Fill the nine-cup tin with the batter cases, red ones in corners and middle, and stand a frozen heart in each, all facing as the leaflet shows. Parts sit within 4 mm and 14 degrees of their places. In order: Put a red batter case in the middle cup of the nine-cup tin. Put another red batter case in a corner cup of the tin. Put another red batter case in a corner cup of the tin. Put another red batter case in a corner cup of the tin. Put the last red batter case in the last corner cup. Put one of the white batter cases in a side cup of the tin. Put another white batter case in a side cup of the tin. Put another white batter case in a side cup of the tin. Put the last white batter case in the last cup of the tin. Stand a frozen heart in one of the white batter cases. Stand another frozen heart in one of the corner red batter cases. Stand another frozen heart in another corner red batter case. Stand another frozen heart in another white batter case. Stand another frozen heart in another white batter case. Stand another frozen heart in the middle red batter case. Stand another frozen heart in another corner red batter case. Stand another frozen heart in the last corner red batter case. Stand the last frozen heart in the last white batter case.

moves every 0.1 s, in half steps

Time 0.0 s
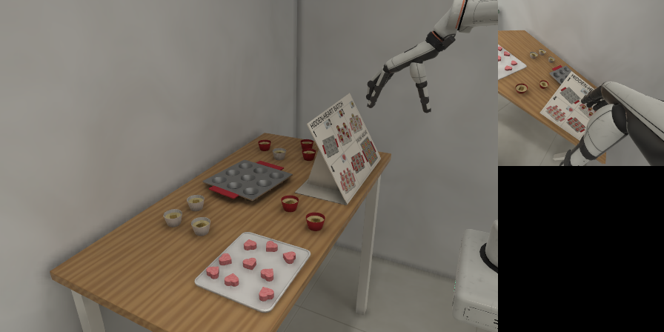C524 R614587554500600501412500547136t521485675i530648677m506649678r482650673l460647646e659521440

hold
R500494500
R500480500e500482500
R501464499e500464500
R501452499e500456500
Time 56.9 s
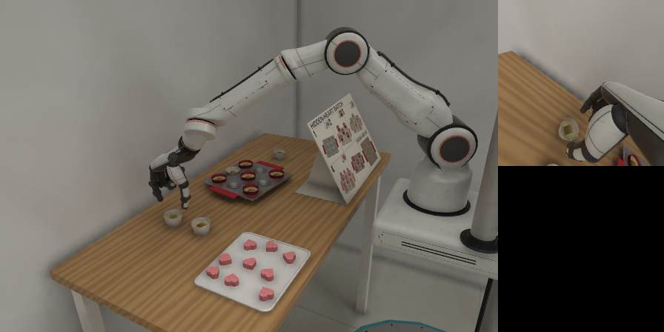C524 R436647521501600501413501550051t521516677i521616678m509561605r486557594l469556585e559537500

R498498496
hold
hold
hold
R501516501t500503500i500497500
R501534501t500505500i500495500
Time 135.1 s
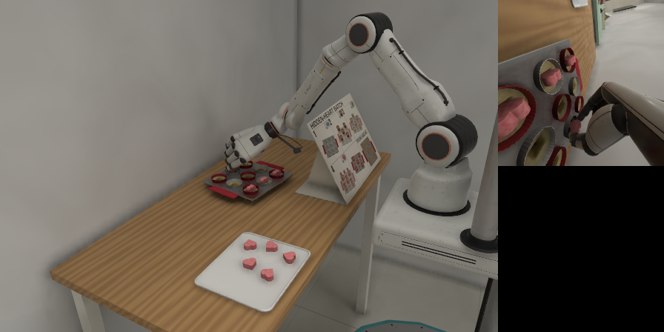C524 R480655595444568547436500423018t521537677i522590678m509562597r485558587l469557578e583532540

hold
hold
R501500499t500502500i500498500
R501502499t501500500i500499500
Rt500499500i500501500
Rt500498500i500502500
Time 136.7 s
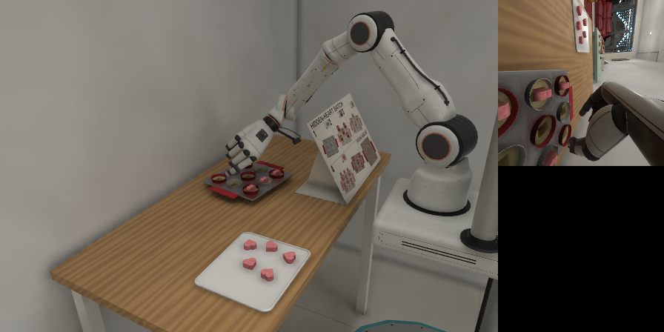C524 R480647574428567516479501402036t521527676i521606678m509562605r486557593l469555584e583532540

R507504413497438500500l501500500
R508506412497438500500
R508506412497440500500
R508506409497440500500
R508506406497438500500
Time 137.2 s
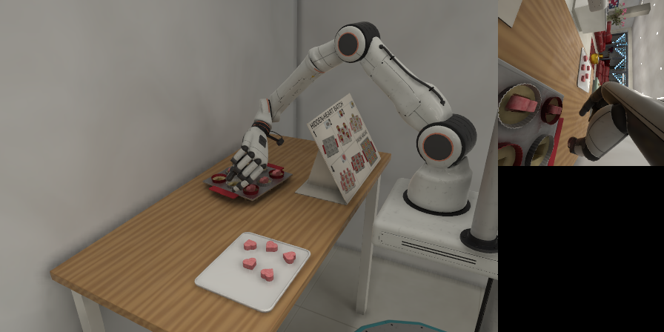C524 R483649548430567475535501406036t521527676i521606678m509562605r486557594l470556585e574539540

R508508406497438500500
R508508403497440500500
R509508402497440500500
R509508402497442500500
R509508399496440499500
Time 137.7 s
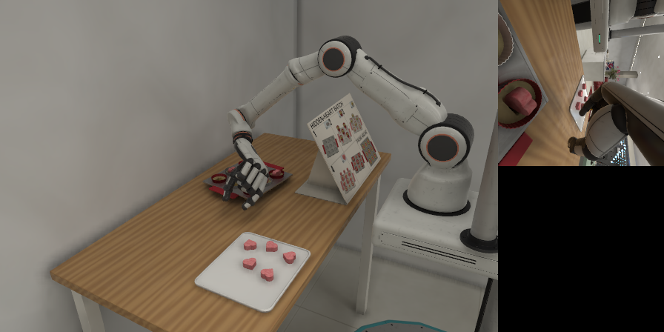C524 R486651520454566440580501440036t521527676i521606678m509562605r486557594l470556585e561547532

R509508399496442499500
R510508398497442500500
R512508396497444500500
R513508395497444500500
R512508393497444500500
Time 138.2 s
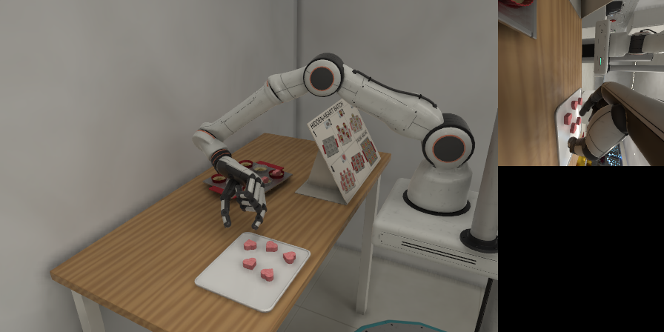C524 R491653492491564424599501489036t521527676i521606678m509562605r486557594l470556585e549556516

R512506396497446497500
R512504408499452499500
R510504425497462500500
R508502450497476500500
R506502470499486499500
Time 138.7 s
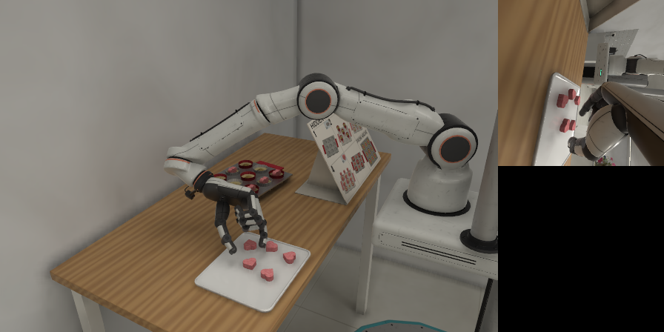C524 R495654470522563426596500529036t521527676i521606678m509562605r486557594l470556585e543564499

R505498486500492500500
hold
hold
hold
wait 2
R504498501
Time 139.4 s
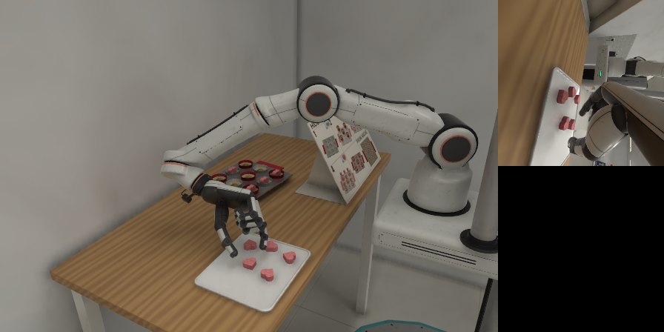C524 R495654468525563427595500532036t521527676i521606678m509562605r486557594l470556585e542565497

hold
hold
hold
R501516501t500505500i500494500
R500532503
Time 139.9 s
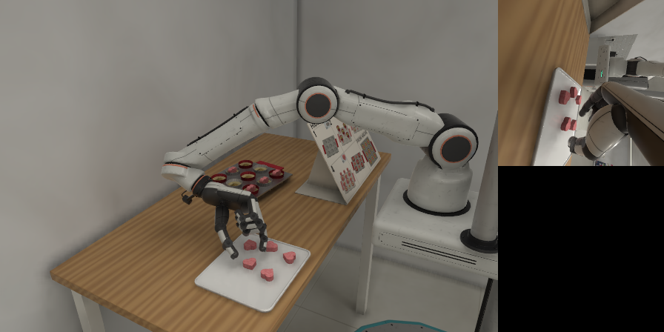C524 R495657468525563427595500532032t521529676i521603678m509562605r486557594l470556585e542566497

R503536503t500505500i500494500
R503530503t500504500i500494500
R501520501t500504500i500494500
R501510501t500504500i500494500
Rt500504500i500494500
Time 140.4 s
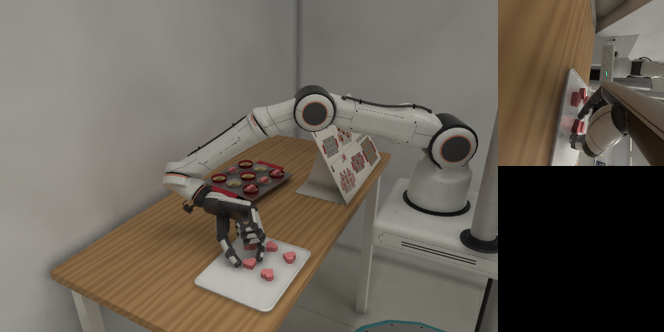C524 R495663468525563426595500532022t521535676i522595678m509562605r486557594l470556585e541571497

Rt500504500i500494500
Rt500504500i500494500
Rt500499500i500498499
R503498500t500503499i500495498m500500498r500500498l500500499
Rm500500496r500500496l500501497
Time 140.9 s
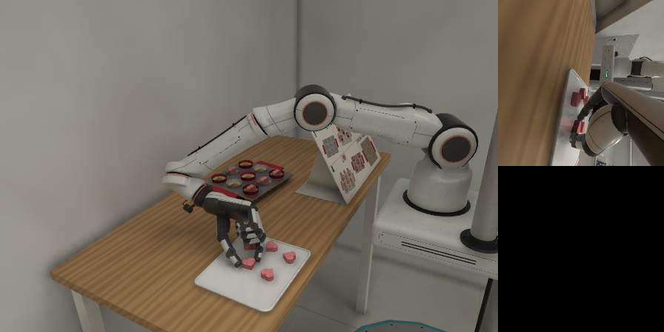C524 R495663468525563427595500532018t521536677i522589678m509562605r486557593l470555584e541571497

R503496500t501506499m500499495r500500496l501500496
R501484501m500500495r500500496l501501496
R502468507501500501500t500504500m500500496r500501497
R503456532514496505500r500501497l500501498
R502452559529492510500
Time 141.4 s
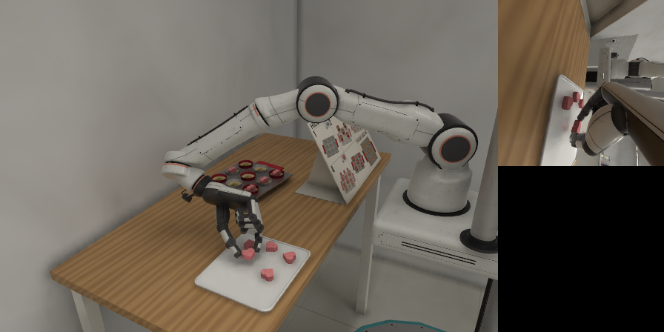C524 R495657473524569432594500533018t521537677i522589678m509562598r486558587l470557579e542566498

R499458581539488514500
R498466593544484517500
R498474596544484517500
R496476595545484520500
R495478599545484522500t501505499m500500499
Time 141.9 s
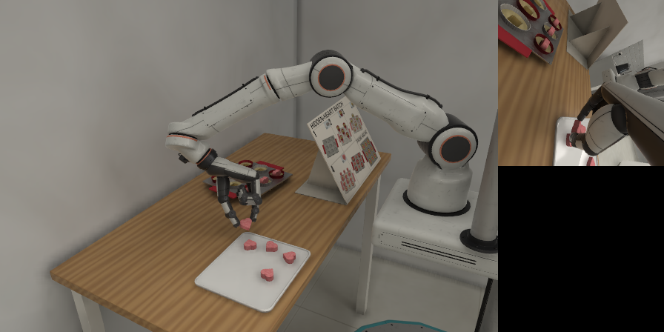C524 R493650500516593467589501546018t521537677i522589678m510562598r486558587l469557578e550550498

R494478598543484521500
R494480598543484521500
R495482596542482522500
R495484596539482525500
R494486598539482525500
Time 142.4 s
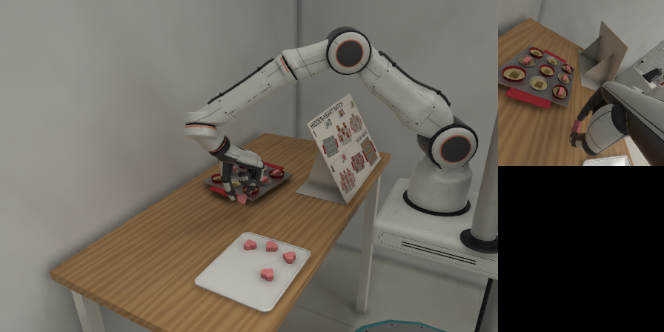C524 R490646529496600503581501559017t521537677i522590678m510562597r486558587l469557578e559536498

R494488598538484527500
R492490599536482528500
R492492599534482528500
R492496599532482527500
R495500594528482526500
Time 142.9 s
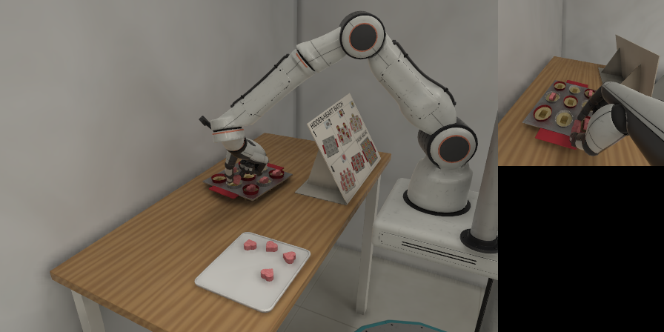C524 R485645558469590530569500572017t521537677i522590678m510562597r486558587l469557578e568528501

R495504585525482526500
R498508561518488519500
R500510535512492511500
R501514517
R503518506503500503500
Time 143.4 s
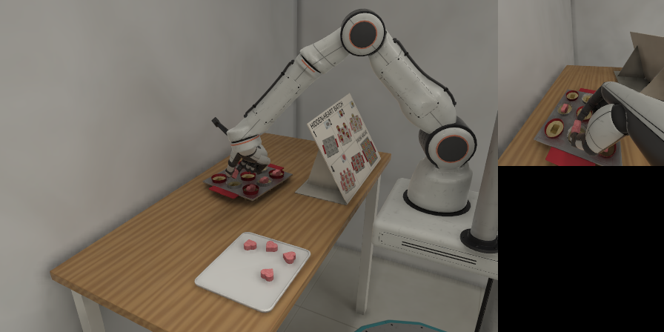C524 R483647570456582536563500578017t521537677i522590678m510562597r486558587l469557578e569527504

R503516500
R501514499
R503508500
R503504500
hold
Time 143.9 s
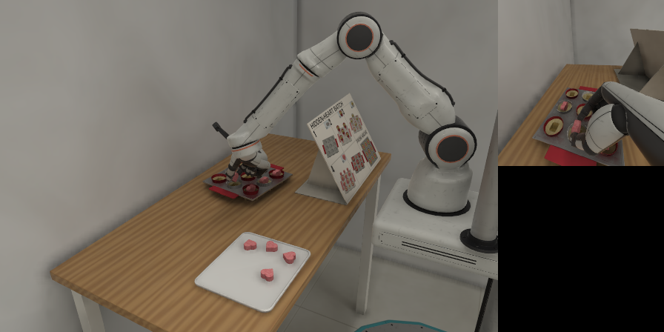C524 R483650570455582536563500578017t521537677i522590678m510562597r486558587l469557578e568529505

hold
hold
R503508503
R504516501500498500500
R503518500
R503512500
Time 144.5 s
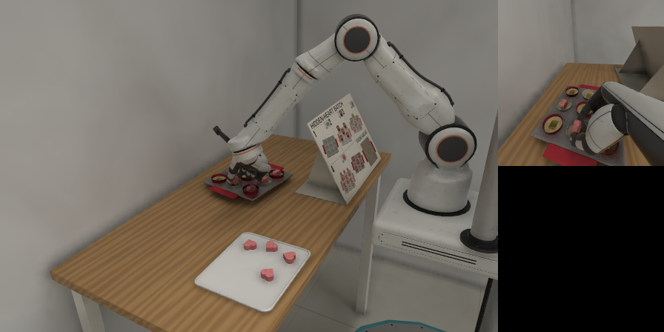C524 R483654570455582536562500578017t521537677i522590678m510562597r486558587l469557578e566530505

R503508500
hold
hold
Rt500503499i501498500
R503500500t500501500i500499500
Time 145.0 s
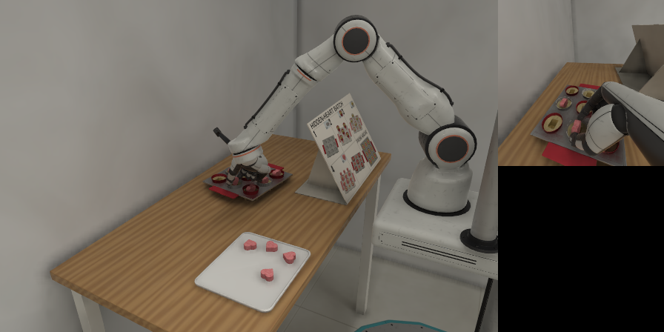C524 R484654570455582536562500578018t521537677i522590678m510562597r486558587l469557578e566531505

Rt500499500i500501500
Rt500499500
Rt500498500i499503500
R501496501t500498500i499504500
R503484500t500495500i499509500m500500501r500500501l500500501
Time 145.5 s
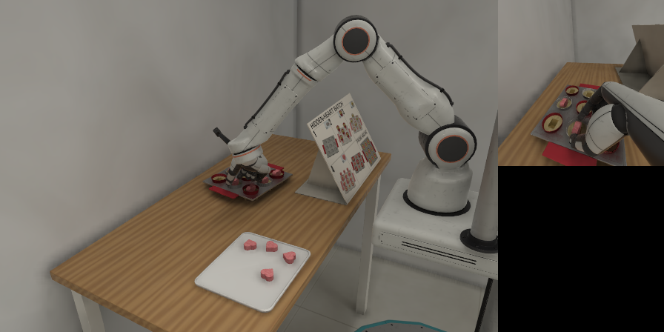C524 R483654570455582536562500578022t521534677i522592678m510562597r486558587l469557578e566531505

R504468496499498499500t500490499i499517500m500500503r500500503l500500502
R506462470491490489500t500493500i500514500r500498504l501498504
R509464440485480478500i500507500m499500503r500499504l501498504
R511474420482472470500m499500505r500500503l501499503
R511486409479468464500i500499500m499500505r500500503l500500502
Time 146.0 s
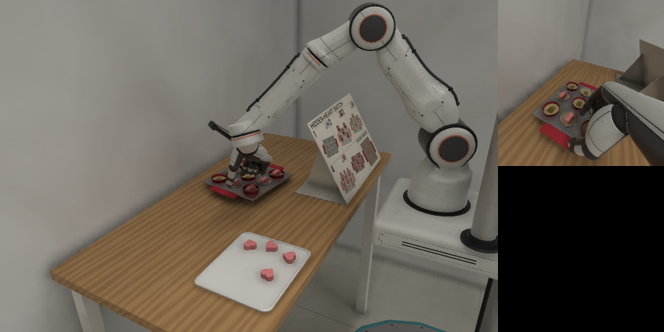C524 R486647555466592520548499588037t521526677i521607678m509562603r486557592l470555583e573524501

R511494403479466461500r500500502
R509498402482464461500
R510500401484466461500
R509502399487466458500
R509504396490464458500
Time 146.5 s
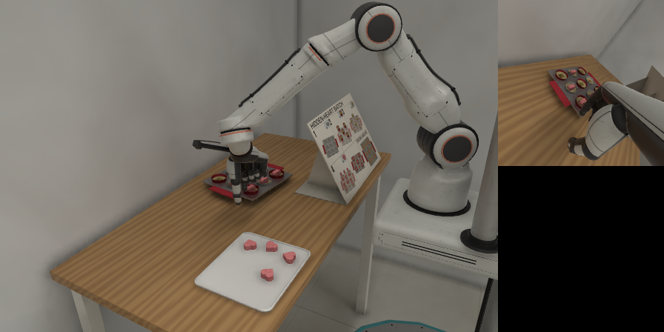C524 R490647527501600501517499598037t521526677i521607678m508562605r486557594l469555584e574523494

R510508398493464458500
R512510396496464458500
R512512393497464456500
R513512392501464457500
R513512395504464460500
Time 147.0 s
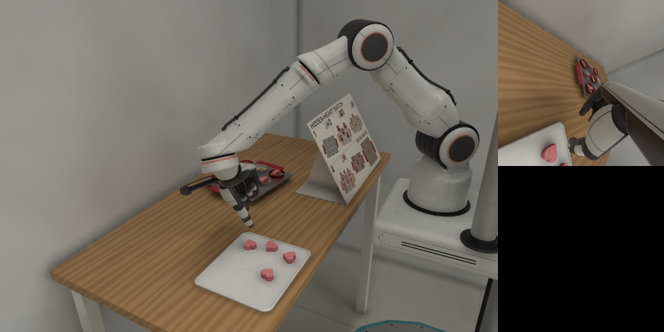C524 R495650498539592508483498598037t521526677i521607678m508562605r486557594l469555584e566531482

R516514395506464462500
R517514393508464461500
R519514392511462461500
R522516394514462464500
R523516396517462467500
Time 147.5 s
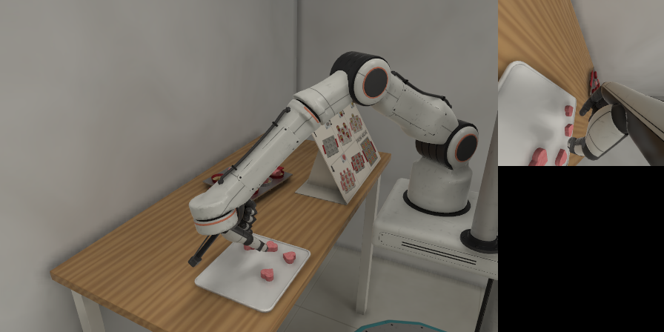C524 R500652471560571536449499586037t521526677i521607678m508562605r486557594l469555584e560545462

R524516397519464468500
R524514410517468475500
R523512426515472481500
R518508451509480487500
R510504471505488491500
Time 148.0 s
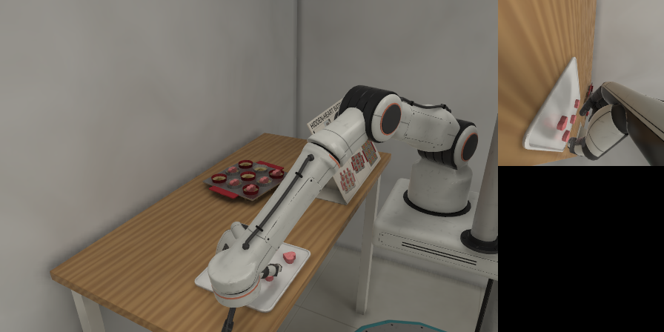C524 R505655452559553561428500570037t521526677i521607678m508562605r486557594l469555584e562559445

R505500488503494497500
R503500497501498499500
R503500500
hold
hold
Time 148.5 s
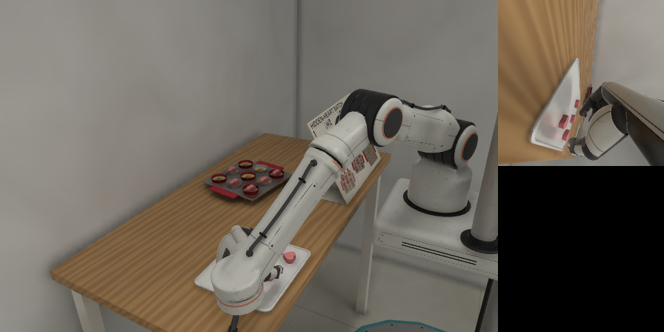C524 R506655451559551563427500569037t521526677i521607678m508562605r486557594l469555584e562561443

R500516500t500504499i500498500
R499534499t500506499i500496500
R501538499500502500500t500506500i500496500
R503532500i500496500
R501522501t500503500i500496500
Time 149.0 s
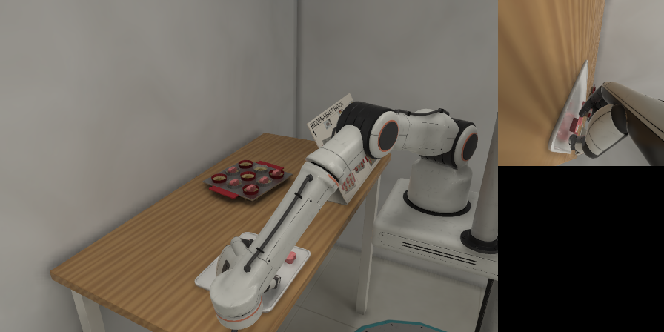C524 R505663450560551562428500569028t521533677i522603678m508562605r486557594l469555584e560566442

R501510501t500504500i500496500
R501502501t500504500i499496500
R501500501t500504500i499496500
Rt500504500i500496500
Rt500504500i500495500
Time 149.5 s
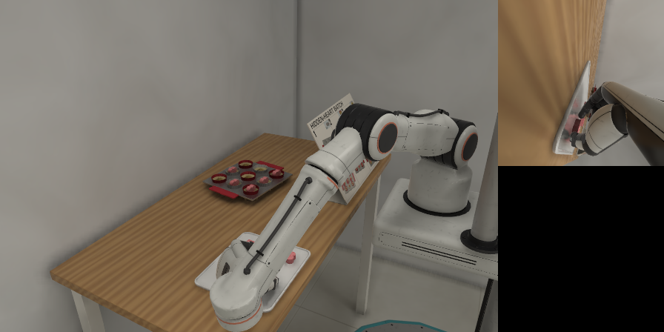C524 R505664450560551562428500569020t521539677i522598678m508562605r486557594l469555584e560568442

Rt500504500i500495500
Rt500504500i500495500
Rt500504500i500495500
R501494501t500501499i500498499
R501482501t500502499i500496499m500500497r500501497l501501498
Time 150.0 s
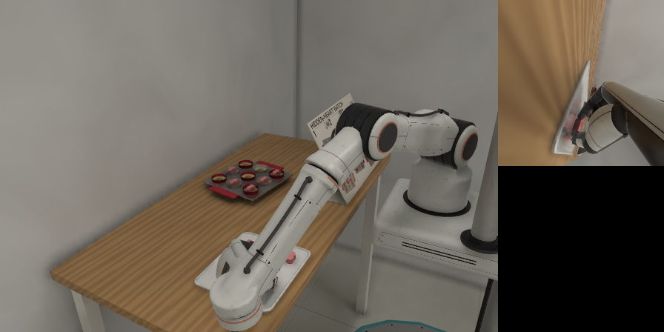C524 R505663450560551562428500569016t521541677i522594678m508562605r486557594l469555584e560567442

R502470510499504501500m500500496r500500496l501501496
R496460540493514507500t500504499i500496499m500500495r500500496
R487456570486526515500t500505499m500500496r500501496l500501497
R484458594484534520500m500500497l500501498
R487466602484536523500m500500498r499501498l500500498
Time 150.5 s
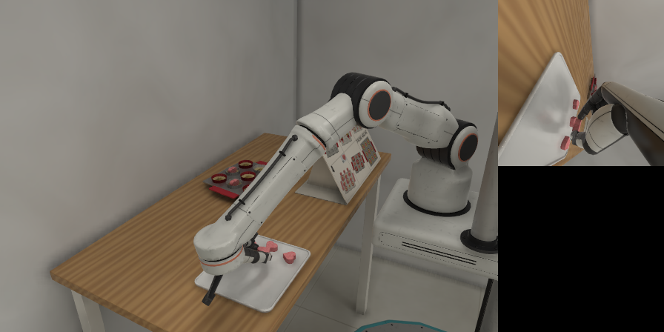C524 R502654465563564543444500583015t521541676i522593678m509562598r486558587l470557579e559554453

R488472607484538526500
R490474605485536527500
R491474606488536530500
R494474606490536532500
R496474608491534533500
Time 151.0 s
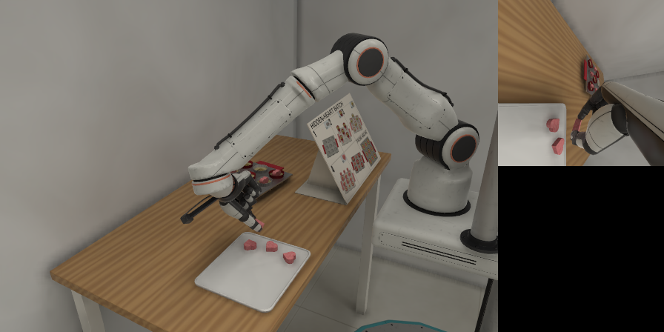C524 R499649493553584512476501597015t521542676i522593678m509562598r486558587l469557578e561537475

R497476606496532534500
R500478606498534534500
R501478605500534535500
R502480603503532535500
R504480605504530537500
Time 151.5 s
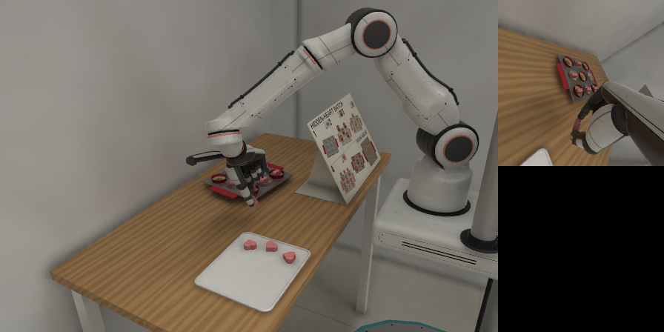C524 R497645521523597498508501600015t521542676i522593678m509562598r486558587l469557578e570526491

R504484605507530537500
R504484602508530535500
R504488605511532535500
R505490603513530536500
R507494599516528536500
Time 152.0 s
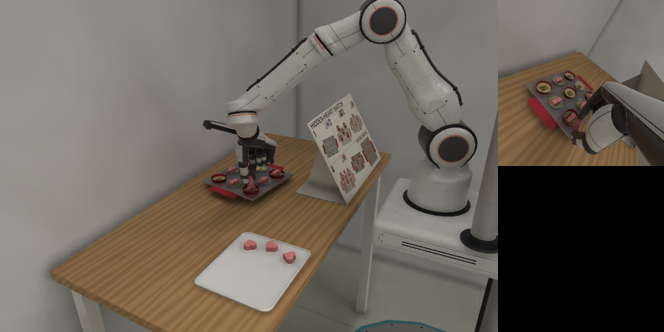C524 R495642550489599503536501593015t521542676i522593678m509562598r486558587l469557578e579520501

R505496597518528533500
R504502599521528533500
R505508597521526533500
R506514588521524528500
R504516575519522523500
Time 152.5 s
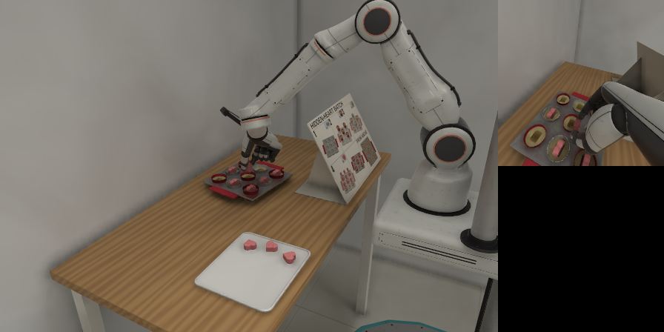C524 R495644577464590525558501581015t521542676i522593678m509562598r486558587l469557578e579521508

R502518554515516516500
R503518532510508510500
R501516514507504504500t502504499m500500499r500501499
R500518503
R500516500
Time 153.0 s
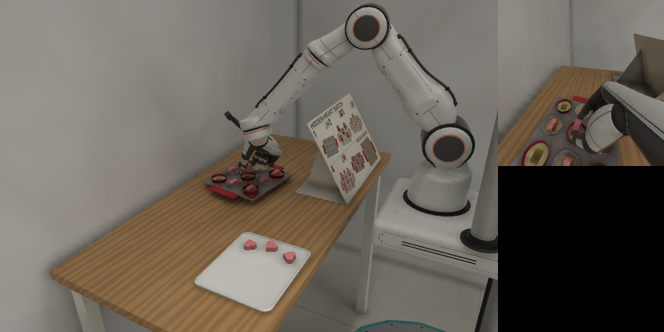C524 R495649584460586532563500577015t522542676i522594678m509562597r486559586l469557578e574525511

R501512499
R501508499
hold
hold
R503498500t499504500
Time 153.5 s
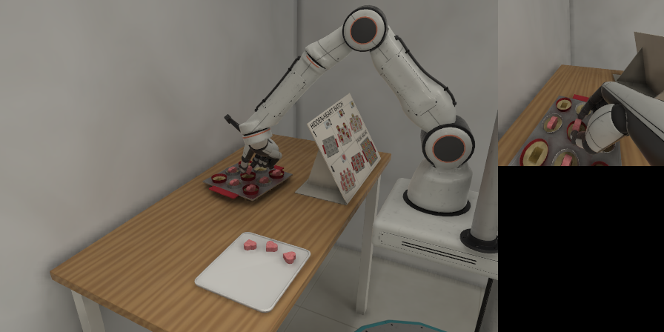C524 R495650584460586533563500577015t522542676i522594678m509562597r486559586l469557578e573526511

hold
hold
R503506500500498500500
R503514500500496500500
R503516500
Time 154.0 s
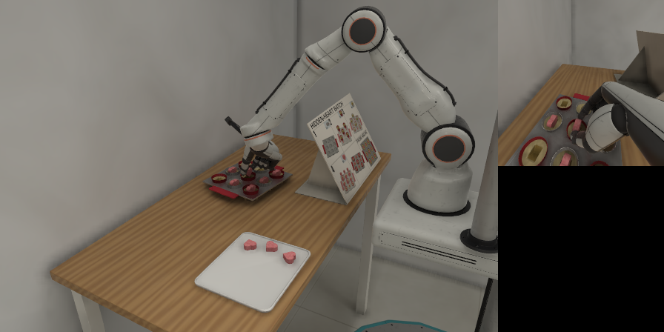C524 R495652584460586532562500578015t521542677i522593678m509562597r486559586l469557578e572526512

R503512500
R503506500
hold
hold
R503500500t501503499i500497500
Rt500501500i500499500
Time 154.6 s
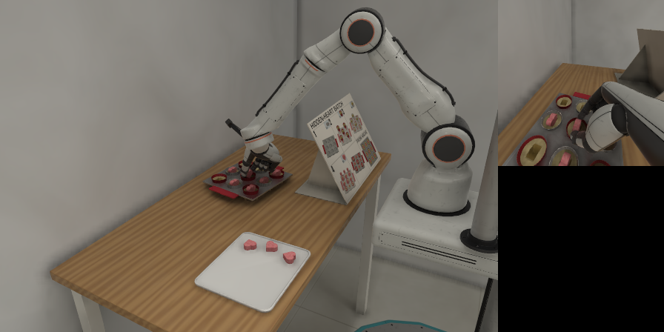C524 R495654584460586532562500579015t521542677i522593678m509562597r486559586l469557578e571527512

Rt500499500i500501500
Rt500499500
Rt500498500i500502500
R503496500499498501500t500497500i500503500
R501480499t500493500i500507500m500500502r500500501l500500501
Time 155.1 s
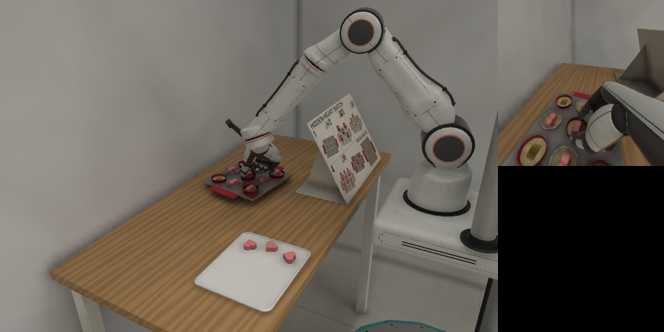C524 R495654584460586531561500579019t521539677i522596678m509562597r486559586l469557578e572527512

R500462492494500503500t500488500i499513500m500500503r500500503l500500502
R493456466479496508500i499509500m500499505l500500502
R485462440465490514500i500504500m500499505r500500503l501500502
R476472420461486518500m500500505r500500503l501500502
R471484408461482518500i500499500r500500503l501500502
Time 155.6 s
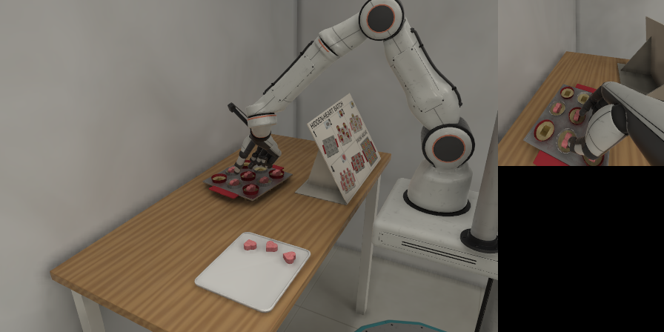C524 R491645571450586511556522580035t521527677i522607678m509561604r486559590l469556581e583519509

R468490402463480520500r500499502l500500502
R468492402467480521500r500499502l500500502
R466490398470480524500l500499502
R468490396473480524500r500499501l501499501
R468486399475480524500
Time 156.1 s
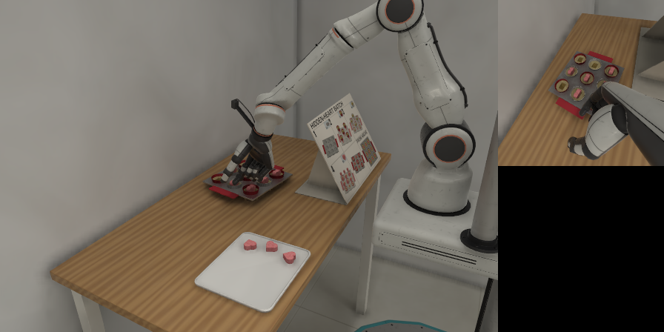C524 R480642541435573479535554577036t521527677i521606678m509562605r486557593l469556584e591514504

R468486399477482525500
R472486403481484526500
R478488409484486526500
R486490433489490520500
R493494463495496512500
